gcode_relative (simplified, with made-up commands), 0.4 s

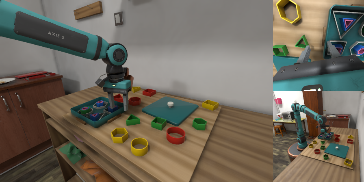R 615 -102 77, 0 1 -100, -39 92 1, 58. Base. Camera 304 -543 340, 65 68 -34, 71 -70 -5

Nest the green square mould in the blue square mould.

G91 G1 X37.4 Y-83.4 Z-0.8 A0.0 B-0.1 C-6.3 S57.8
